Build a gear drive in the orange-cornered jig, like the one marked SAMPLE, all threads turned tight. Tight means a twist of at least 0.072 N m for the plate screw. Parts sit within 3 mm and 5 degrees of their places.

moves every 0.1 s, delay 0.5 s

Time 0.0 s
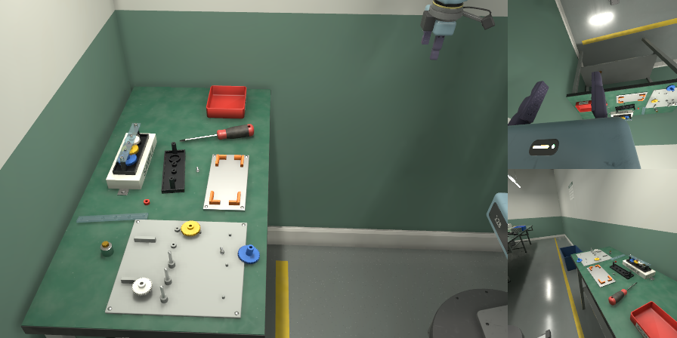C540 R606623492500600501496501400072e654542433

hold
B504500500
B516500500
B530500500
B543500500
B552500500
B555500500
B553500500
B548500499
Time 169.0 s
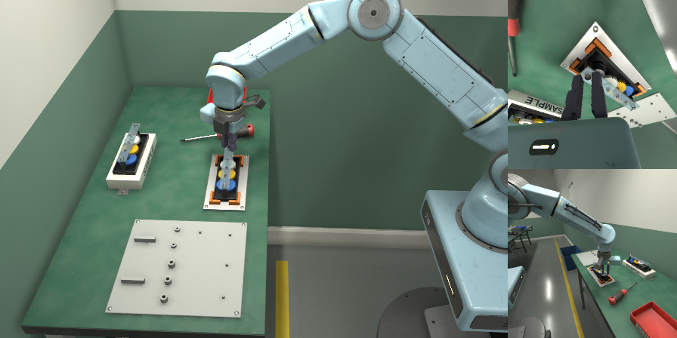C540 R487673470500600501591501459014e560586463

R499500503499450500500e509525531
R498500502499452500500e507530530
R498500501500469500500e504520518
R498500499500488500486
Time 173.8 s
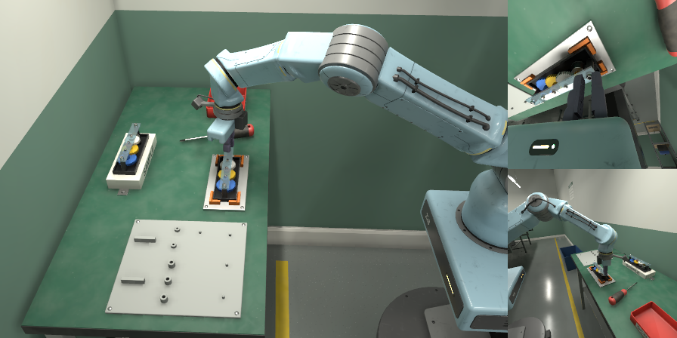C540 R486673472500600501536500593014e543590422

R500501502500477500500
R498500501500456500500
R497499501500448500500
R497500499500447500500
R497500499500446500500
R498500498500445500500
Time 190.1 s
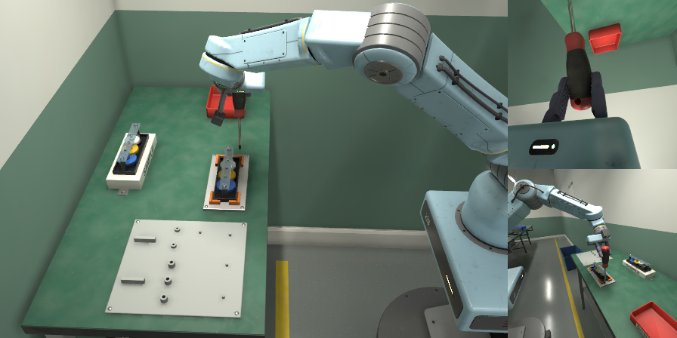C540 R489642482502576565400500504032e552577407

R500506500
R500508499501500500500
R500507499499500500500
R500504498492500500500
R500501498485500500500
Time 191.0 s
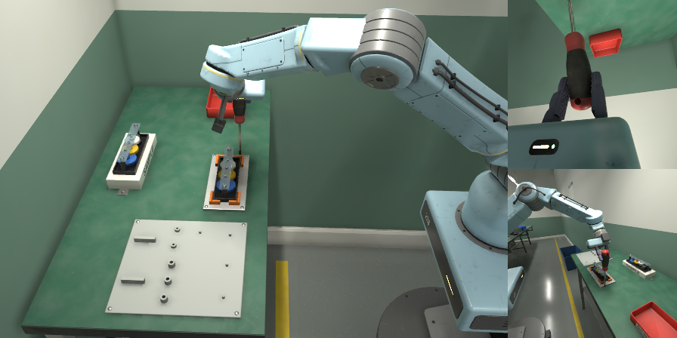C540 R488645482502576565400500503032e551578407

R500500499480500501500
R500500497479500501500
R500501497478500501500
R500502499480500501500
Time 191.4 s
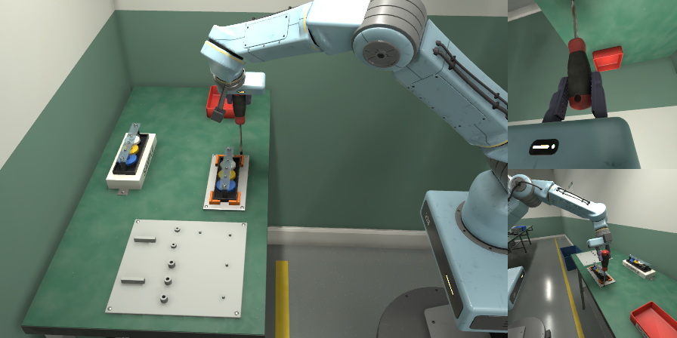C540 R489645481501589545400500504032e554574418

R500502498487500501500
hold
R500501498
hold
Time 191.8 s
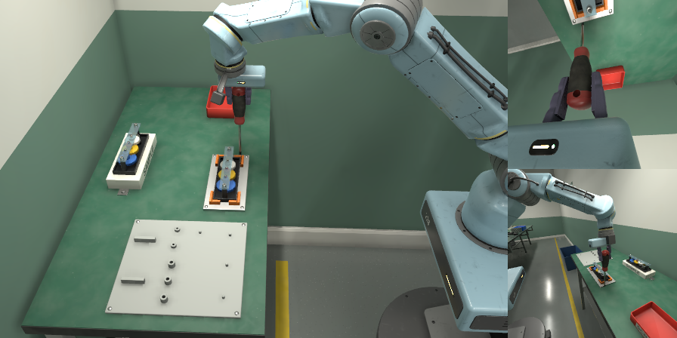C540 R489646480501599517400500504032e555574431

hold
R500499502
R500496506
R500488507
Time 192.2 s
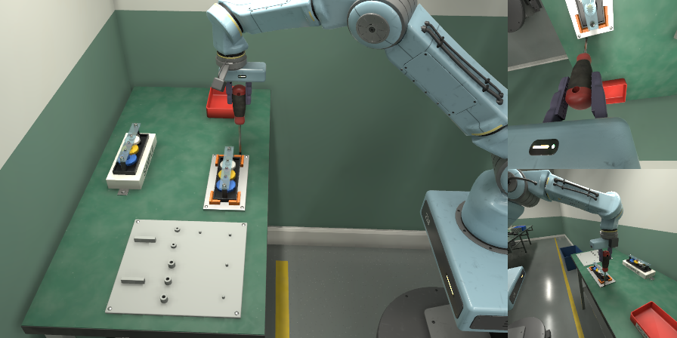C540 R489646480500600499400500504031e556576439

R501482504
R500487501
R500495501
hold
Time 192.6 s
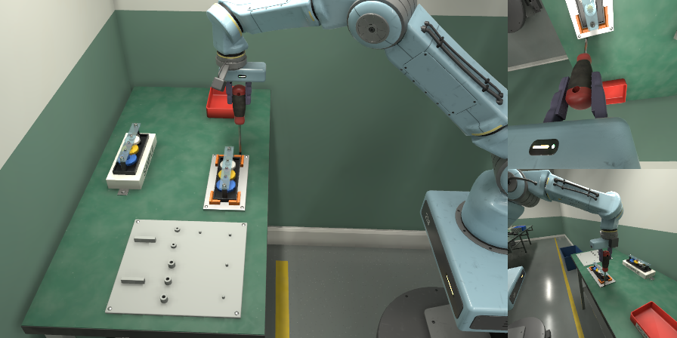C540 R489646481499600498400500504031e556577440

R500500500501500500500
R500500500
hold
hold
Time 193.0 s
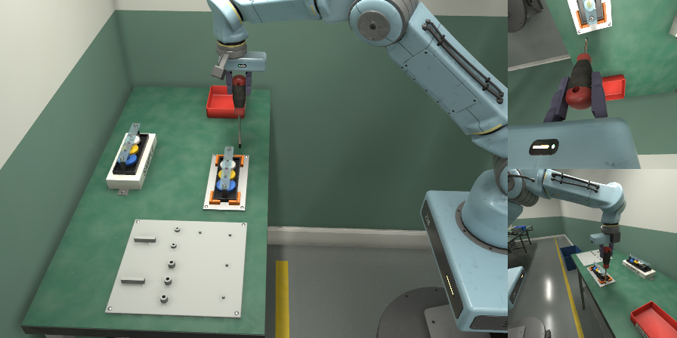C540 R489640482499600498400499504031e557576441

R500496500
R500491499500498500500
R498486495500492500500
R496484491500485499500
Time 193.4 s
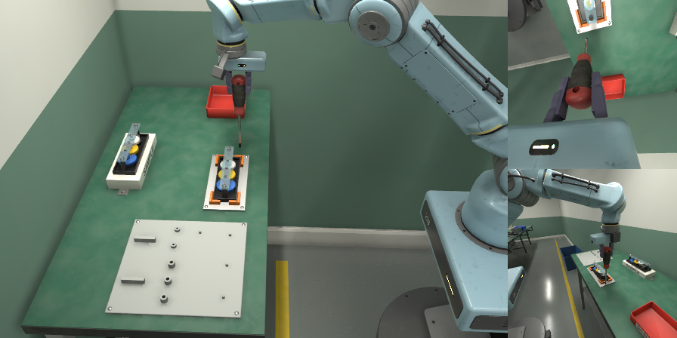C540 R489640483499600499400499504031e557576441

R494486484500475499500
R492489479500466500500
R491491477501463500500
R491493480501465500500
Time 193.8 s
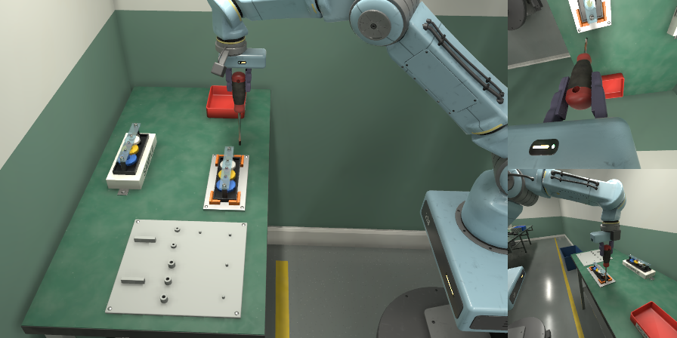C540 R489638482499600499400499501031e557575440

R493495484500473500500
R496497490500483500500
R498499495500492500500
hold
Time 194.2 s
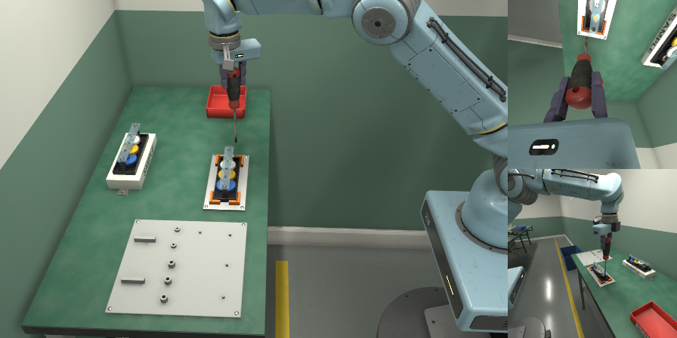C540 R486632475501600499408500460031e558574439

hold
hold
R500501500
R500502501
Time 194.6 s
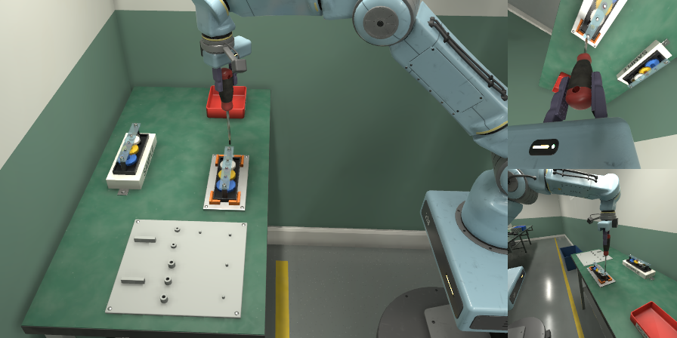C540 R483630469501600500428501431031e557574438

R500504500
R500505500
R500505500
R500504500
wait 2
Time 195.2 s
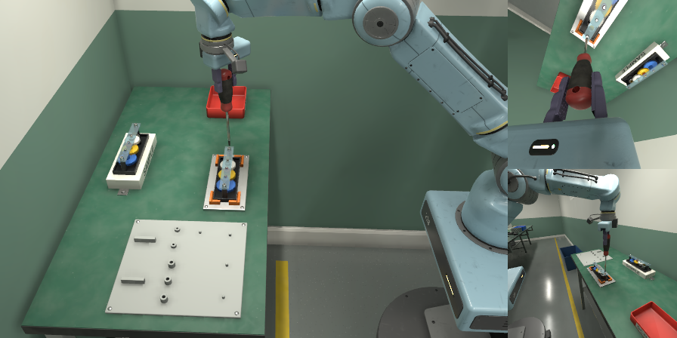C540 R483631469501600500428501430031e557574438

R500503501500508500500
R499503502500516500500
R499503503500519500500
R499503503500519500500
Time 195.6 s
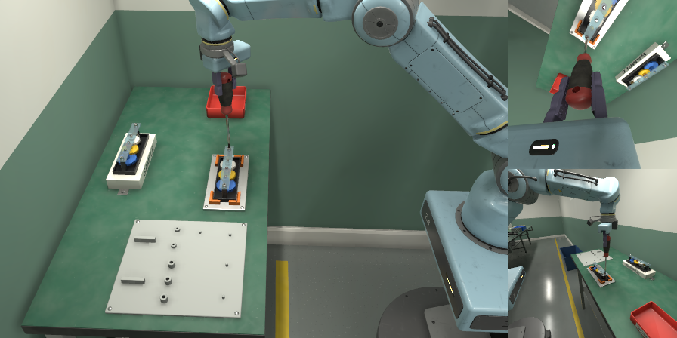C540 R483633469501600500428501430031e557574438

R499503503500519500500
R499503503500519499500
R499503503500519499500
R500503503500519500500
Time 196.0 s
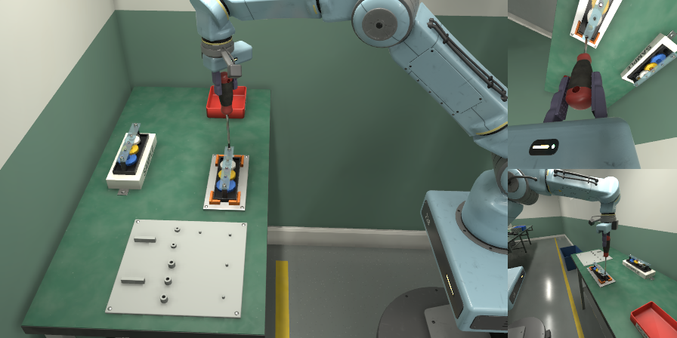C540 R483633469501600500416500445031e556575437

R500502503500520500500
R500502503500519499500
R500502502500519499500
R500502502501519500500
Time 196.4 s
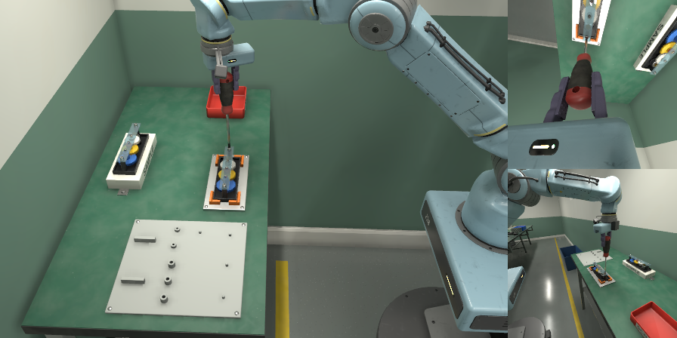C540 R482633470501600499405500468031e556576437

R501502503500520500500
R501502503500520500500
R501502503500520500500
R501502502500518499500
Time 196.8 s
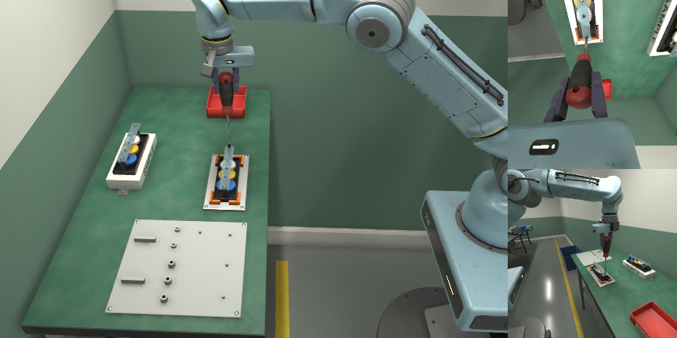C540 R482633472500600499400500496031e555577436

R501502502500514499500
R501502501500510500500
R501502501500508500500
R500502501500507500500
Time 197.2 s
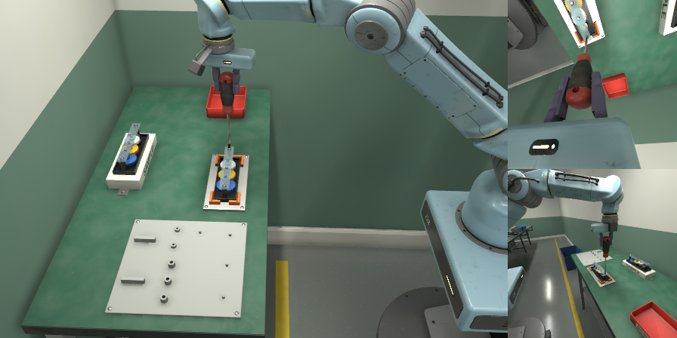C540 R483633473499600499404500528031e554577434

R500502501500507499500
R500502501500507500500
R500500500500498500500
hold
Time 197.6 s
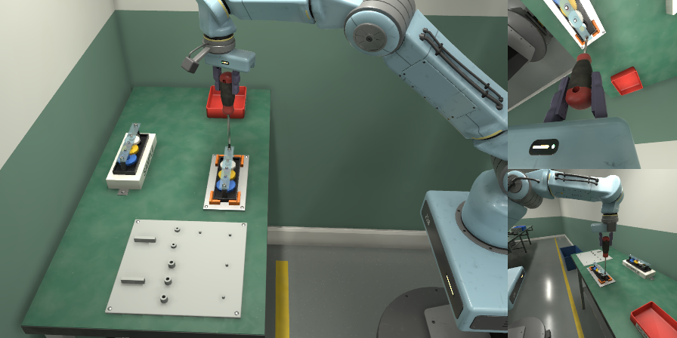C540 R483633473499600499410500543031e554577434

hold
hold
hold
R500499500500498500500
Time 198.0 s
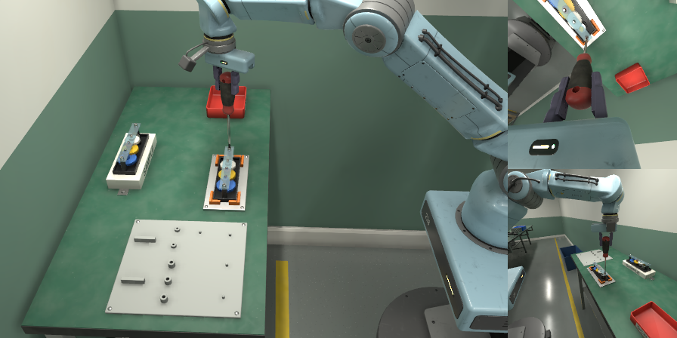C540 R483633473499600499412500548031e554577434

R500499500500497500500
R500498500
R500497500
R500495500
R500495499
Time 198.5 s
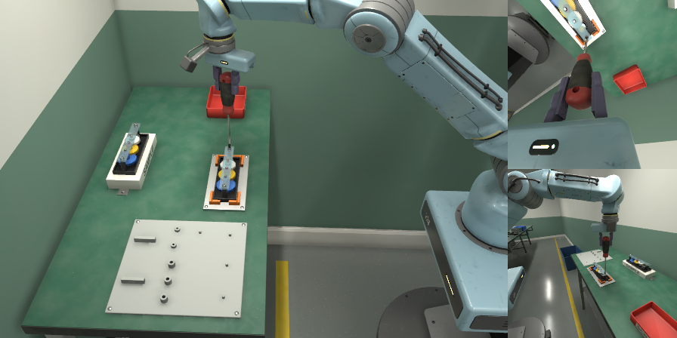C540 R483633473500600499411500546031e554577434

hold
R500499500
hold
hold
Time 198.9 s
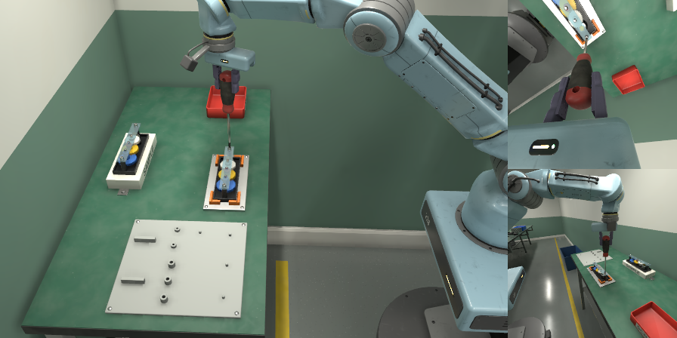C540 R483632473500600499410500544031e554577434

R500495499500499500500
R500490497500497500500
R500487489500488500500
R500489478500477500500
R500496466500465500500
R499503458500456500500
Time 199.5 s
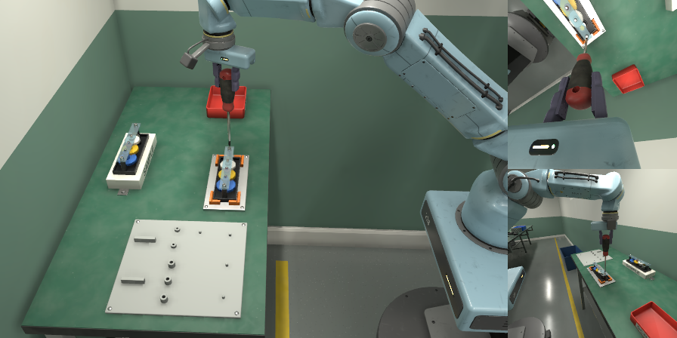C540 R483631473500600499410500544031e554577434

R499506453500451500500
R500506453500451500500
R500506454500452500500
R499505457500455500500
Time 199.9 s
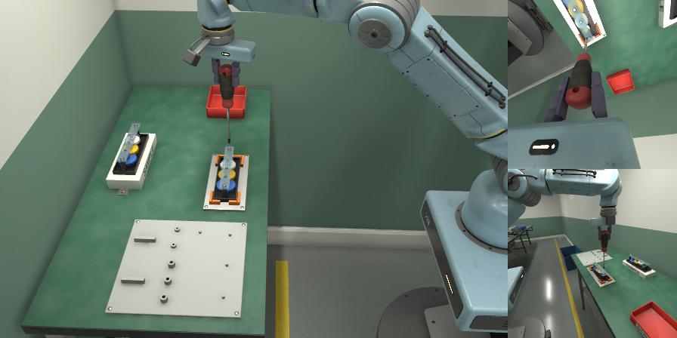C540 R483626468500600499403500526031e556574432

R499504468501466500500
R500503480500479500500
R501501490500490500500
R500500498500497500500
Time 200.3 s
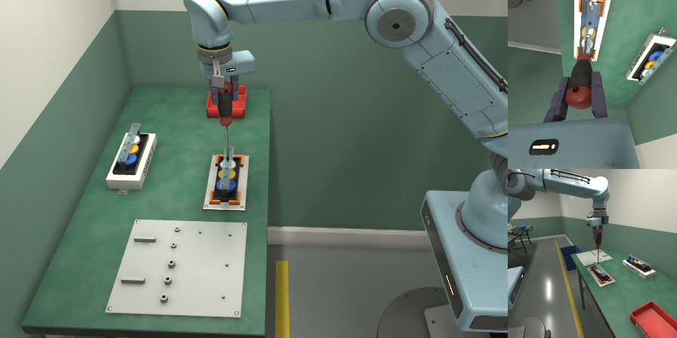C540 R482628449500600500410500457031e559569425

hold
hold
R500501500
R500502499
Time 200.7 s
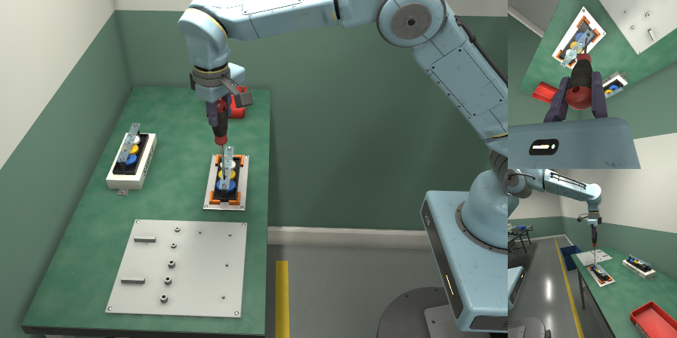C540 R482630435501600500443501418031e561567421

R499504499
R499504499
R500505500
R501504500
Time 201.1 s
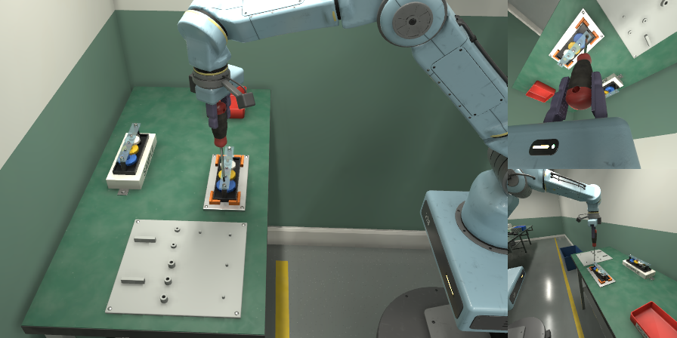C540 R482630434501600500446501416031e561567421

R500502500
hold
hold
R499503501500508500500
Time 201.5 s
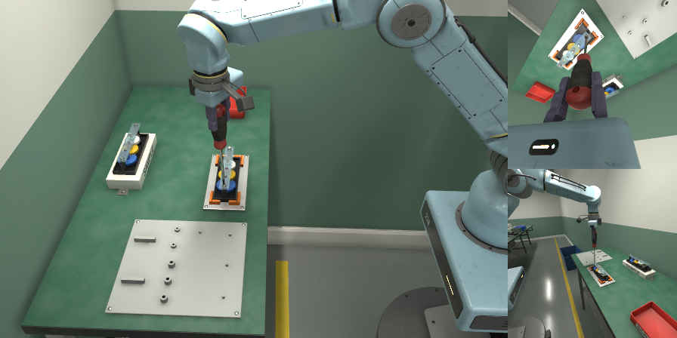C540 R482632434501600500445501416031e560567421

R498504502500516500500
R498504502499519500500
R498504502499520500500
R498504502500520500500
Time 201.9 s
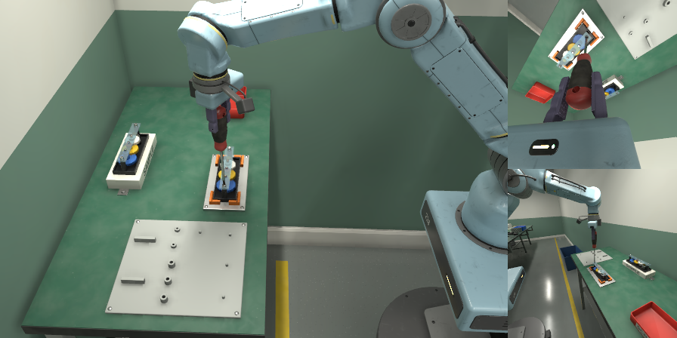C540 R482633434501600501445501416031e560567421

R499504502500519500500
R499504502499519500500
R499504503499519500500
R499504502500519499500
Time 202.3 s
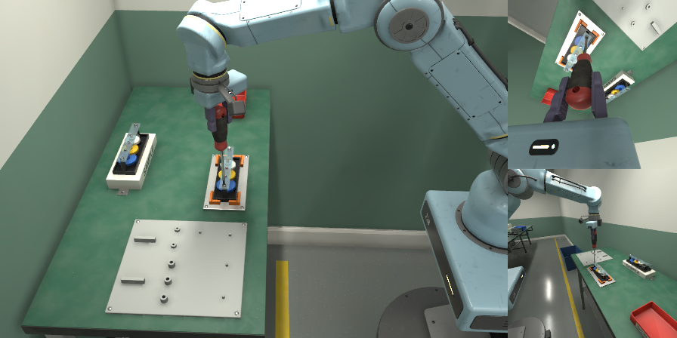C540 R481633435500600500428500431031e560568420

R499504502500519500500
R500504502500520500500
R500504503499520500500
R500504503499520500500
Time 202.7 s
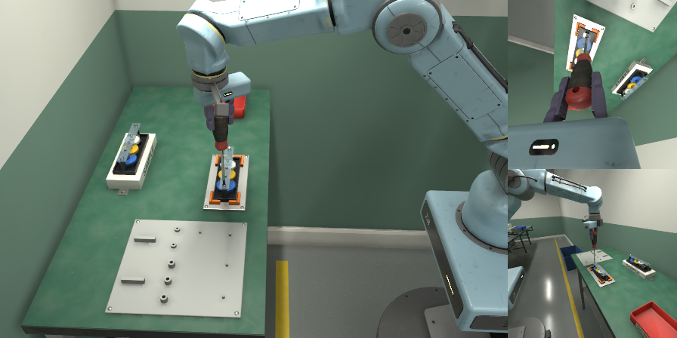C540 R481633436500600500411500454031e559568419

R500503502500519499500
R500503502500519499500
R500503502499520500500
R501503502499520500500
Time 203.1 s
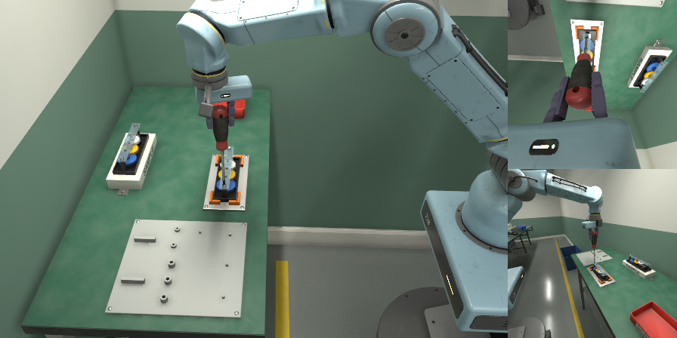C540 R481633437500600500402500481031e559569417

R501503502500519500500
R501503502500519500500
R501503502499519500500
R501503501499514500500
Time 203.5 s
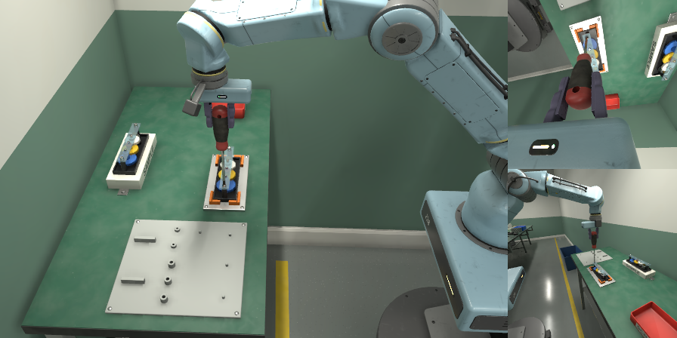C540 R481633438500600500401500510031e558570416

R501503500500510500500
R500503500500508500500
R500503500499507499500
R500503500499507500500
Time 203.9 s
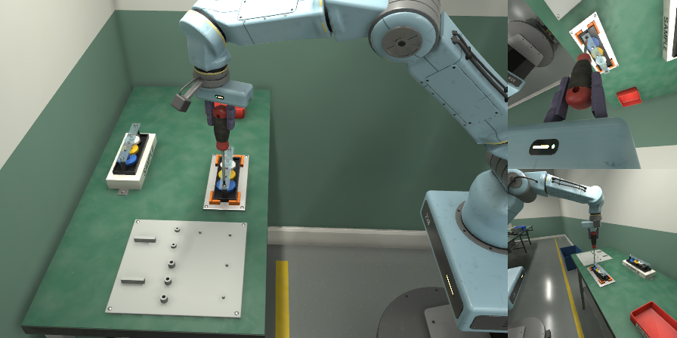C540 R481633439499600500409499541031e558570414

R501503500499507500500
R499500500500498500500
hold
R500500500
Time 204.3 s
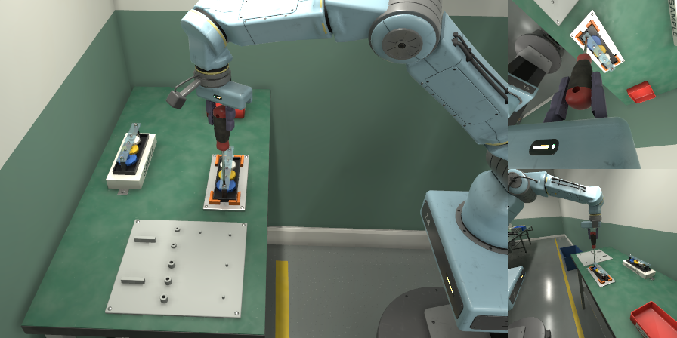C540 R481633439499600500414499550031e558570413

hold
hold
R499500500500499499500
R499499500499498499500
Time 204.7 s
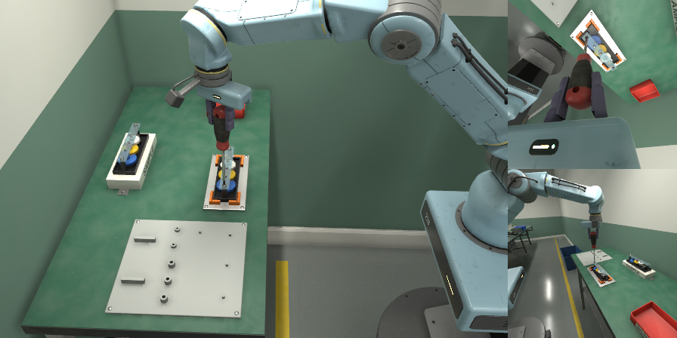C540 R481633439499600500415499552031e558570413

R499498500499498500500
R500496500
R500495500
R500494500
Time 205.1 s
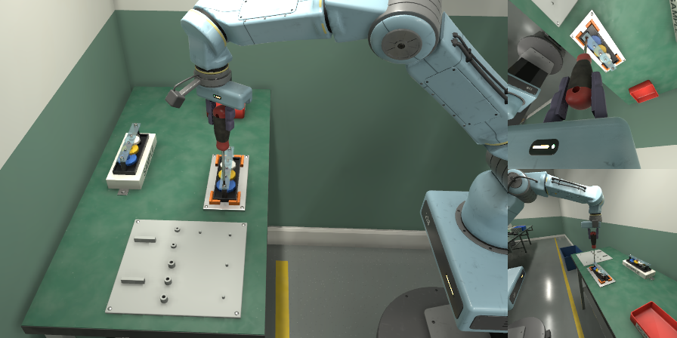C540 R481633439499600500415499552031e558570413

hold
hold
hold
R500495500
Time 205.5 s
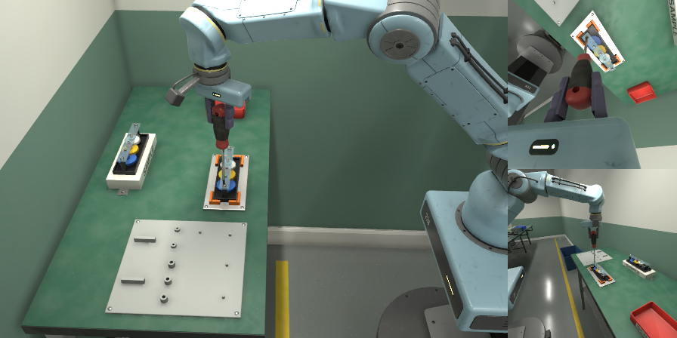C540 R481631440499600499413500550031e558570414

R500489500
R501480500
R501473501
R500471503500501500500
